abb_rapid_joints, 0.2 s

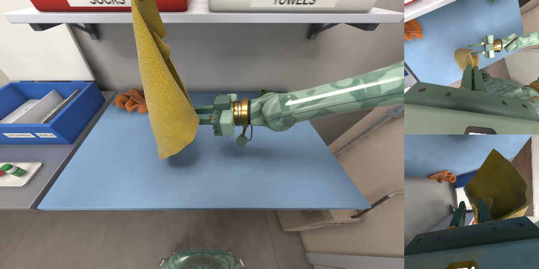R joints 127 37 -125 123 112 14 156, 491 29 974, 25 93 -28, -97 26 -1, 27. L joints 158 28 -100 85 -81 112 169, 465 83 1219, 15 -25 -96, -60 -79 11, 4. Torso joints 201. Base. Head 0 50. Camera 206 0 1229, 64 0 -77, 0 -100 0
T_ROB_R: MoveAbsJ [127.1,37.0,-125.5,122.9,112.3,13.8,156.0], vmax, fine, tool0;
T_ROB_R: g_MoveTo 27.4;
T_ROB_L: MoveAbsJ [157.9,27.5,-99.6,85.5,-80.8,111.6,168.9], vmax, fine, tool0;
T_ROB_L: g_MoveTo 3.6;
Set_torso [201.3];
Set_base [0.0,0.0,0.0];
Set_head [0.0,50.0];

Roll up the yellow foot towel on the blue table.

T_ROB_L: g_MoveTo 0.0;
